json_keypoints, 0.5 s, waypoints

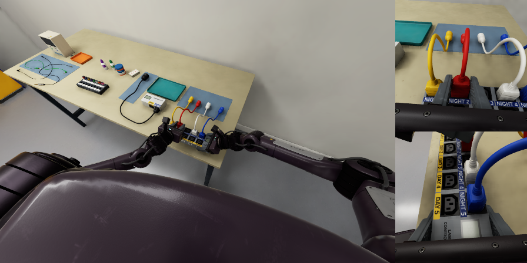R 439 88 821, 11 74 -67, 99 -14 0, 75. L 476 221 882, 86 -10 -49, -14 -99 -4, 29. Camera 116 19 1485, 49 14 -86, 28 -96 0
{"right": {"points": [426.6, -0.9, 901.3, 392.2, 94.4, 821.4, 486.2, 81.1, 821.5]}, "left": {"points": [372.6, 233.2, 941.2, 472.8, 196.8, 880.8, 479.6, 245.6, 882.9]}}

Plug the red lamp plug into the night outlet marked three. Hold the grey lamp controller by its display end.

{"right": {"points": [426.8, -2.5, 892.9, 397.5, 91.9, 812.7, 481.6, 79.9, 812.9]}, "left": {"points": [372.9, 235.6, 943.3, 474.6, 211.1, 883.6, 477.5, 231.4, 883.6]}}
